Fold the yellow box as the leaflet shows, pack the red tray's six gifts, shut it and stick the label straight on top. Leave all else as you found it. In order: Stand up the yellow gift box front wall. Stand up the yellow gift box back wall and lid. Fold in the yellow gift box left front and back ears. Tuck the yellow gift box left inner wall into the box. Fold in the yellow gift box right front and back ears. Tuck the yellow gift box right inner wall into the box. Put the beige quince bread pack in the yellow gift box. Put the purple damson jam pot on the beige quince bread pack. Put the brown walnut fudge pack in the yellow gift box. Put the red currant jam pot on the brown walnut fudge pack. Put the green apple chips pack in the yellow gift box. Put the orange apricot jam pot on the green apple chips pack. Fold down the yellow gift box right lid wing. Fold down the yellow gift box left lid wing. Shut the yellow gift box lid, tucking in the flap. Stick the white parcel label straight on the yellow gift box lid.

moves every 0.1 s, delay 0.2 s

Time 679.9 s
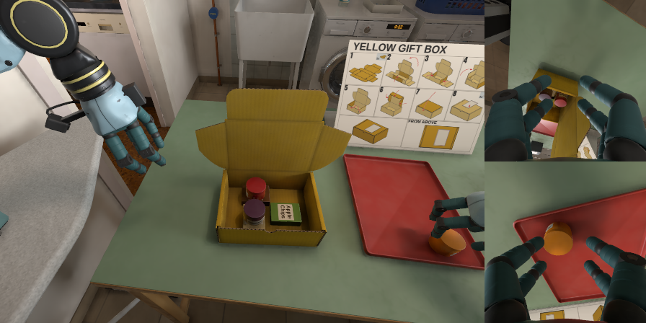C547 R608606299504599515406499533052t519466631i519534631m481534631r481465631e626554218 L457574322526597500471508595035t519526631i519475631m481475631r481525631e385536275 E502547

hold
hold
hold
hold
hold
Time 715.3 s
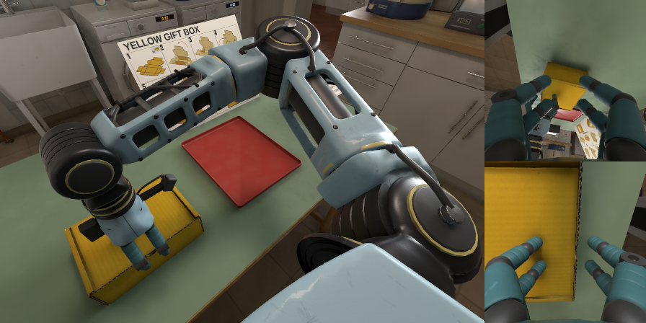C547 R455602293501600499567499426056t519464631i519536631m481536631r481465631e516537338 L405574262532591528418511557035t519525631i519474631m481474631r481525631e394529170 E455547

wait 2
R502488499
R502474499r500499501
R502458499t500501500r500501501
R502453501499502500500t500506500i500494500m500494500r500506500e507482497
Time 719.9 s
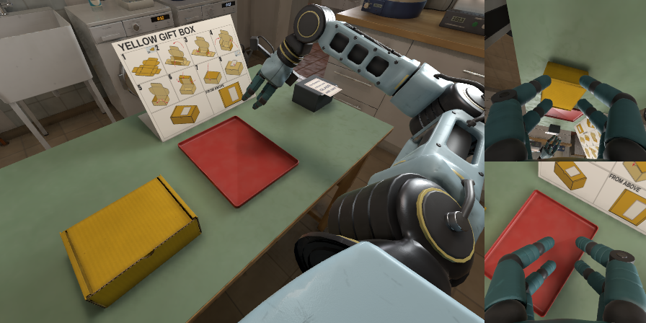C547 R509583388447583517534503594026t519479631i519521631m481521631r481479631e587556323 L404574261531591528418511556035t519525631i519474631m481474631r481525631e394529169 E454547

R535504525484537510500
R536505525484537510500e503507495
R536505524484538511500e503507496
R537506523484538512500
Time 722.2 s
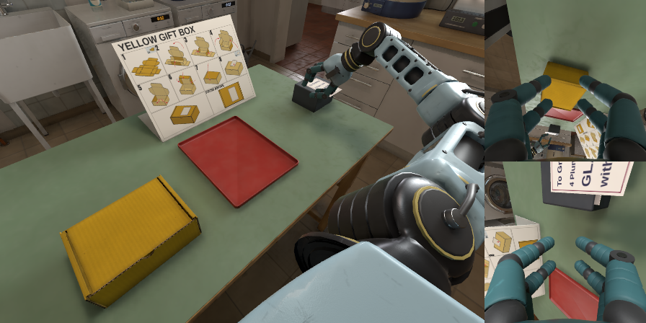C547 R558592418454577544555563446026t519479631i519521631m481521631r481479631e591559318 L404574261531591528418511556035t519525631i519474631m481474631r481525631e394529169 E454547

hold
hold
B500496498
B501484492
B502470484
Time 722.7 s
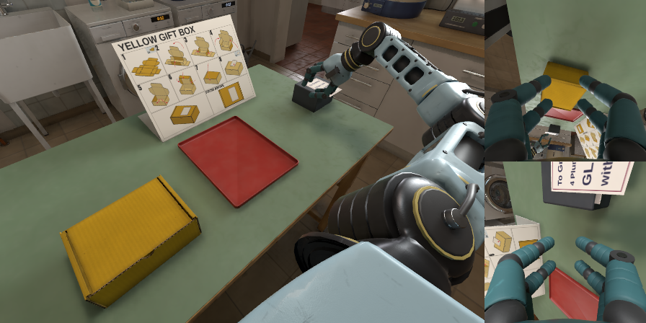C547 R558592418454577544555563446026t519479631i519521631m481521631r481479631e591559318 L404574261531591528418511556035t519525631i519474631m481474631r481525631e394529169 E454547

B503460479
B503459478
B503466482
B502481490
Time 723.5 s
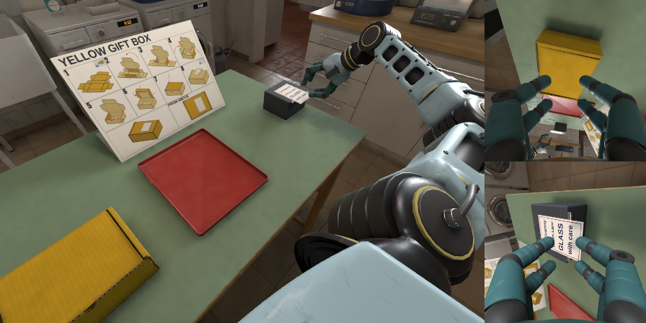C547 R557592417454577544556564446026t519479631i519521631m481521631r481479631e591559317 L404574260531591528418511556035t519525631i519474631m481474631r481525631e394529168 E454547

L504499503
hold
hold
hold
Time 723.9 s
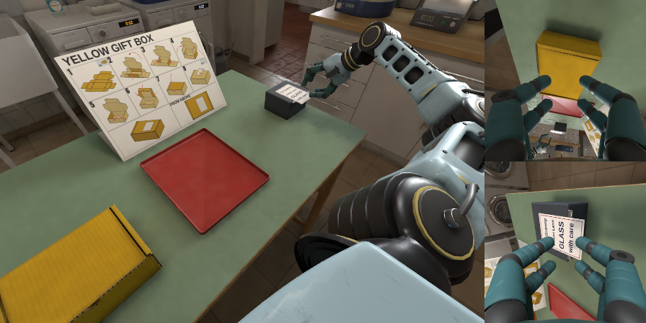C547 R557592418454577544555563446026t519479631i519521631m481521631r481479631e591559317 L404574261531591528418511556035t519525631i519474631m481474631r481525631e394529169 E454547

hold
hold
R505514498501500501500t500502500i500498500m500498500r500502500
R507527497502500503500t500503499i500496499m500496499r500505499
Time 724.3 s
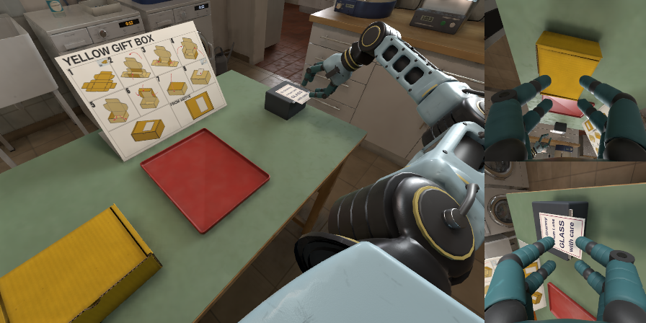C547 R558592418454577544556564446026t519479631i519521631m481521631r481479631e591559318 L404574261531591528418511556035t519525631i519474631m481474631r481525631e394529170 E454547

R506533498504501504500t500503500i500497500m500497500r500503500
R502529500505501505500t500503499i500496499m500496499r500505498
R497519503506500506500t500503500i500497500m500497500r500503500
R493510506505500505500i500497499r500504499
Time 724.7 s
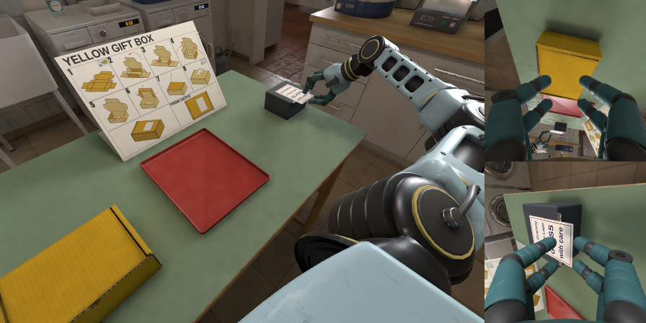C547 R559600418452575546553566448020t519482631i519518631m481518630r481482631e592560316 L404574261531591528418511556035t519525631i519474631m481474631r481525631e394529169 E454547

R493503506504500504500t500503501i500497501m500498501r500503501
R494500505t500504501i500497501m500497501r500503501
Rt500504501i500497501m500496501r500503501
Rt500505500i500496500m500495500r500504500
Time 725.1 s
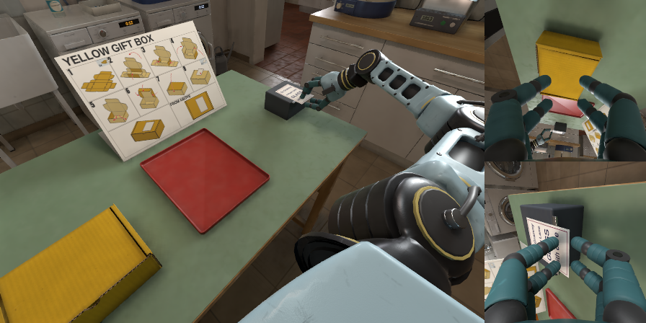C547 R557604420449570550550572451013t519485631i519515631m481515631r481486631e592561316 L404574261531591528418511556035t519525631i519474631m481474631r481525631e394529169 E454547

Rt500506500i500495500m500495500r500505500
Rt500506500i500495500m500495500r500505500
Rt500501500i500495500m500495500r500505500
R499499499t500503498i500496498m500496498r500503498
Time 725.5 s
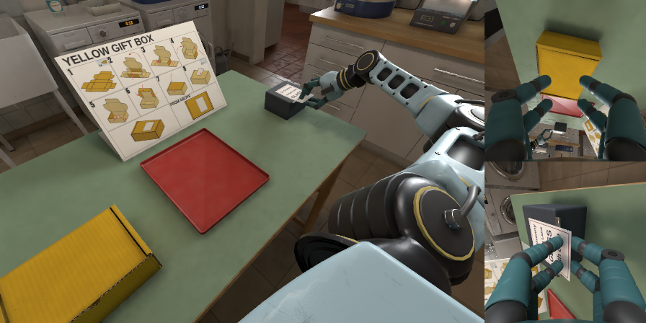C547 R557604420448569550549572452004t519491632i519511631m481511631r481490631e592561316 L404574261531591528418511556035t519525631i519474631m481474631r481525631e394529169 E454547

R499496499t500507496i500492496m500492496r500508496
R499491500t500510495i500488494m500488494r500513493
R498484500
R497477501
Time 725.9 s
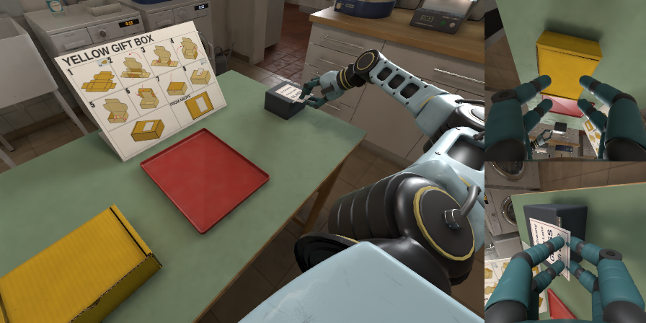C547 R556603420448569550549572452000t519492631i519508630m481508631r481492631e592561316 L404574261531591528418511556035t519525631i519474631m481474631r481525631e394529170 E454547

R497468501i500492496
R497460502m500492496
R497455502
R497454502
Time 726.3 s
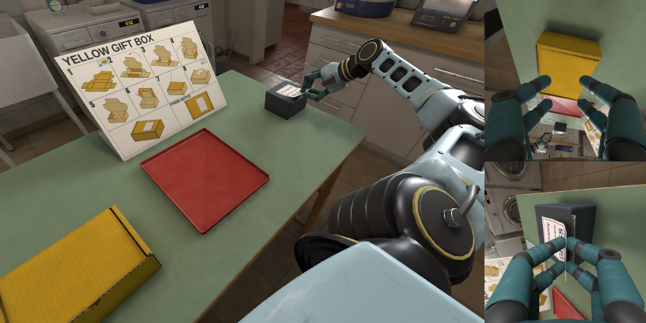C547 R556596421448569550549572452000t519494630i519506630m481506630r481494630e592560317 L404574261531591528418511556035t519525631i519474631m481474631r481525631e394529169 E454547

R497457501
R498461499
R499472499
hold
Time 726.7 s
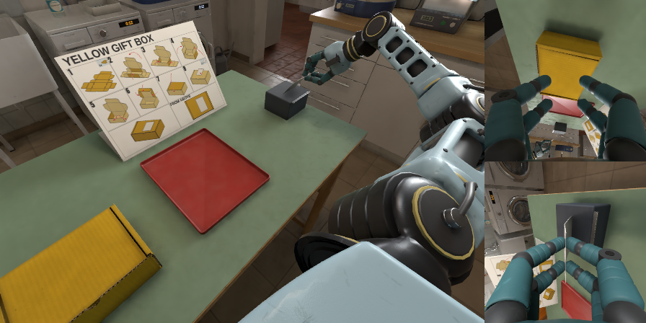C547 R555582422448569550549572452000t519494630i519506629m481506630r481494630e590558319 L404574261531591528418511556035t519525631i519474631m481474631r481525631e394529169 E454547

hold
hold
hold
E502500
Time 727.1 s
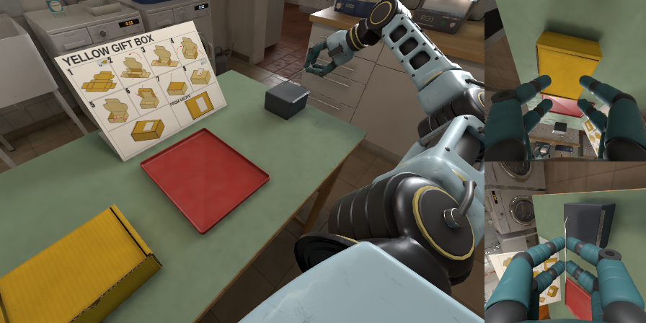C547 R555577422448569550549572451000t519494630i519506629m481506630r481494630e589557320 L404574261531591528418511556035t519525631i519474631m481474631r481525631e394529169 E454547

E517500
E546500
E581500
E612500
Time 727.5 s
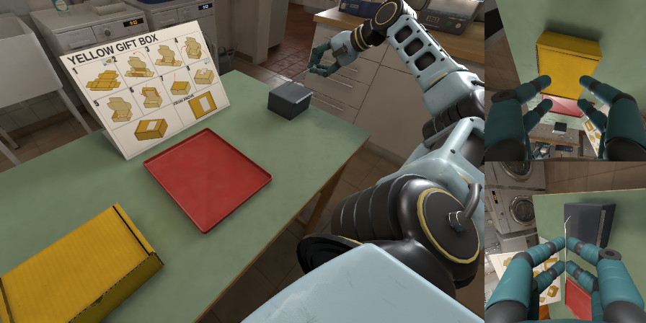C547 R561577420450569552548572450000t519494630i519506629m481506630r481494630e592557317 L405574264532591527420511559035t519525631i519474631m481474631r481525631e392529173 E456547

E632500
E638500
E627500
Rt500506497i500493496m500493496r500510495 E602500
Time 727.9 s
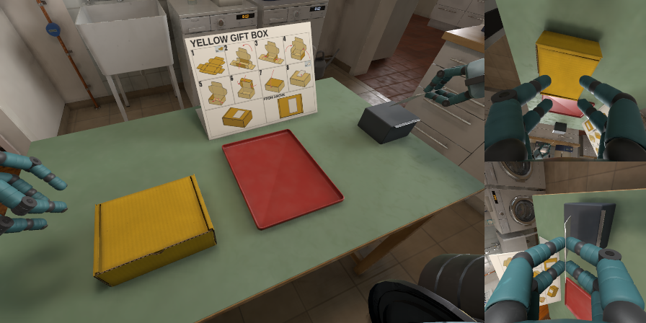C547 R639577373478569569521572434000t519494630i519506629m481506630r481494630e621557267 L430574302541591510454511588035t519525631i519474631m481474631r481525631e378529226 E483547

Rt500505497i500494496m500494496r500509495 E566500
Rt500505498i500493496m500493496
Rt500504498
Rr500508496
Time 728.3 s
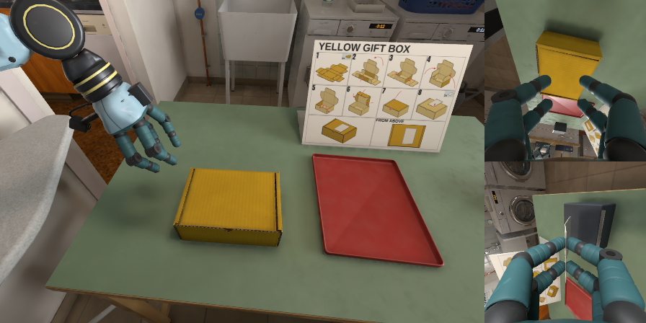C547 R685577304508569572492572431000t519495629i519507629m481506629r481494629e626557214 L466574324542591493494511599035t519525631i519474631m481474631r481525631e387529276 E506547

hold
Ri500493497
hold
R497499499
R483498501499495495500e497508492
R464498504498488488500
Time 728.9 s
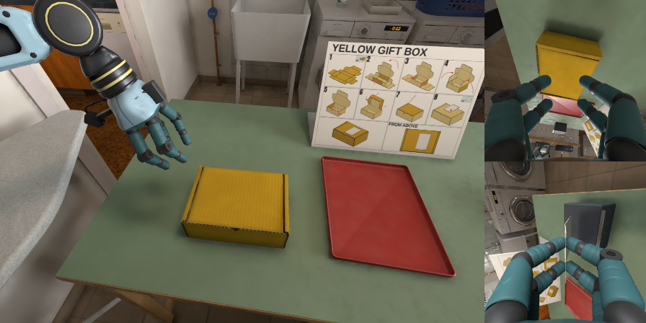C547 R687577299510569572490572431000t519494629i519507629m481506629r481494629e625557211 L468574325541591492497511599035t519525631i519474631m481474631r481525631e388529279 E508547

R447498506497478478500t500505498i500492497
R438498507496470469500m500492497r500509496
R435499507495463462500
R434499507494458458500
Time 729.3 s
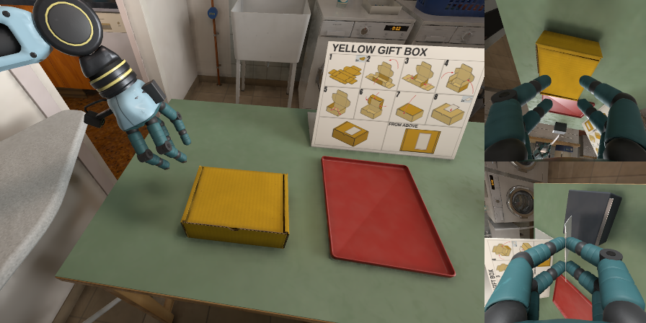C547 R676577301510569571511570430000t519494630i519507629m481506629r481494629e624560206 L468574325541591492497511599035t519525631i519474631m481474631r481525631e388529279 E508547

R434499507494455456500e492509484
R434499507493454456500e494508489
R435499507493454455500
R435499508493454455500
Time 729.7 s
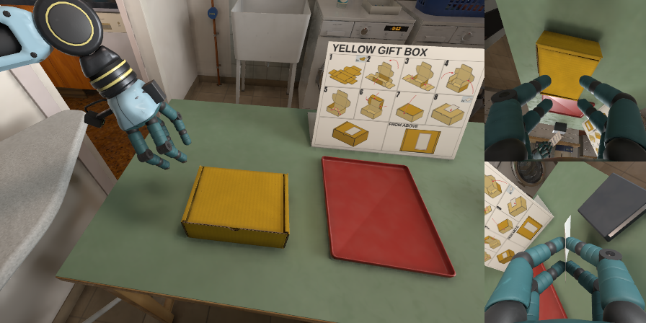C547 R656576304511569571568547444000t519494630i519506629m481506629r481494629e621563199 L468574325541591492497511599035t519525631i519474631m481474631r481525631e388529279 E508547

R435499508494454455500
R434499508494454455500
R434499507494454455500e502497504
R434499507494454455500
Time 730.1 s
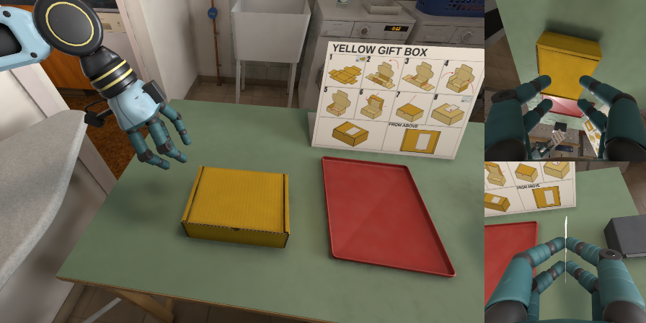C547 R636576306511570571599500485000t519494630i519506629m481506629r481494629e619564196 L468574325541591492497511599035t519525631i519474631m481474631r481525631e388529279 E508547

R435499507493454455500
R435500507493454455500
R438499510494454455500
R441498514494454455500
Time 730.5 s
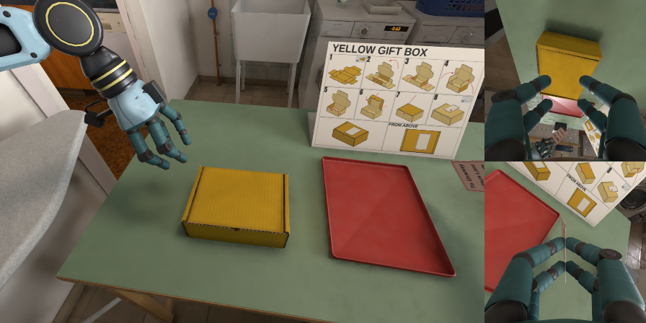C547 R615576309510570571582454534000t519494630i519506629m481506629r481494629e620562198 L468574325541591492497511599035t519525631i519474631m481474631r481525631e388529279 E508547

R444495519494454456500
R445494522494454456500
R444494522494455456500
R443495520495455455500
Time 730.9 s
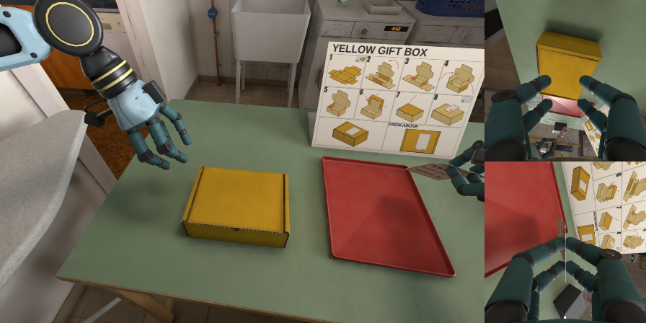C547 R596575314510570571524430567000t519494630i519506629m481506629r481494629e625557207 L468574325541591492497511599035t519525631i519474631m481474631r481525631e388529279 E508547

R439495517495455455500
R436497513495455455500e493475568
R433498508494455455500
R433500503495455455500
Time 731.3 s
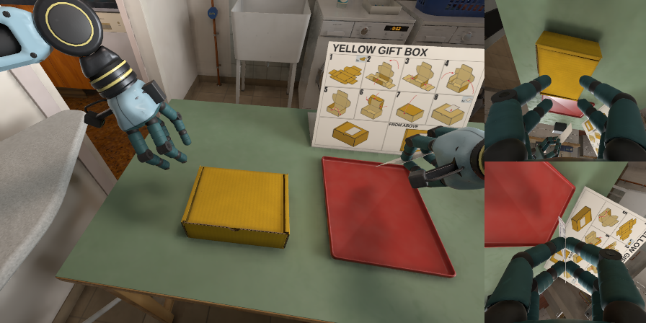C547 R578574321509570571456440566000t519494630i519506629m481506629r481494629e627550227 L468574325541591492497511599035t519525631i519474631m481474631r481525631e388529279 E508547

R433502497494455455500
R435504493494454456500
R438505488494454456500e463470554
R442506484495454456500e460470547
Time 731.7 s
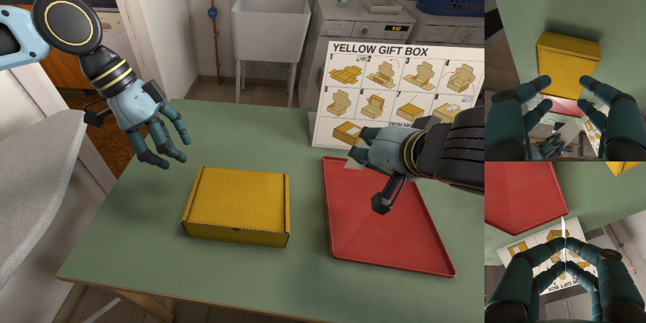C547 R557574322510570570408479534000t519494630i519506629m481506629r481494629e622541249 L468574325541591492497511599035t519525631i519474631m481474631r481525631e389529279 E508547

R445507483495455456500e457469543
R447507484495455455500 L500500499t500497500i500503500m500503500r500496500
R448505488495455455500 L507505503502502506500t500489500i500511500m500512500r500489500
R447504492494455455500 L516511508505505514500t500495500i500504500m500504500r500496499
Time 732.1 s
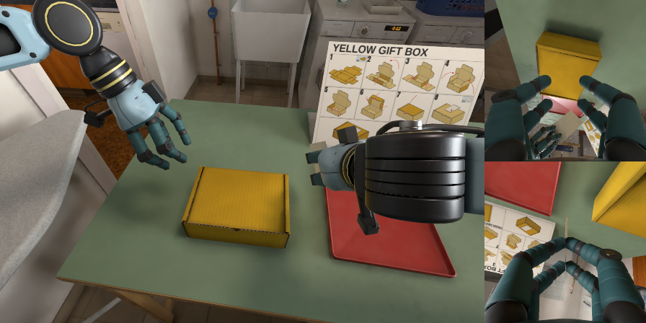C547 R538576318509570571405528484000t519494630i519506629m481506629r481494629e610532266 L468574325541591492497511599035t519525631i519474631m481474631r481525631e389529279 E508547

R446503496494456457500m500491496r500510495 L524516512508508521500t500492497i500513496m500513496r500486495
R445502499495457459500 L528518514509509524500t500496500i500504500m500505500r500495500
R444501500496463465500 L529520514510510525500r500497501e557471529
R444500500497470472500e441487514 L528520513510510524500t500500501m500499501r500502501e560475527
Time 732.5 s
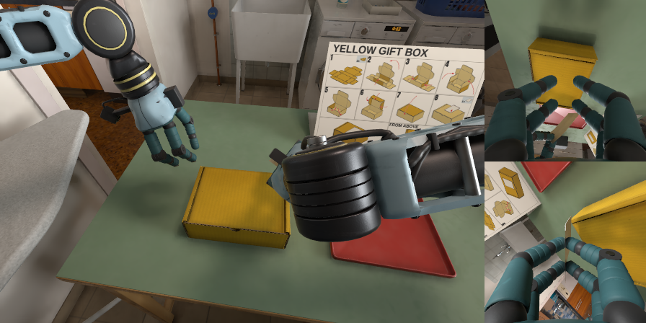C547 R521578316509571570448564443000t519494630i519506629m481506629r481494629e593523277 L473578328527596494501506600016t519516630i519484629m481484630r481515629e395524284 E508547

R457500500498480482500 L521515510508507518500t500492497i500513496m500513495r500488495e548482519
R474500499 L513508505505504511500t500499500i500501500m500500501r500500501
Lt500497499i500505498m500505498r500495498
Lt500504502i500495502m500494502r500506502
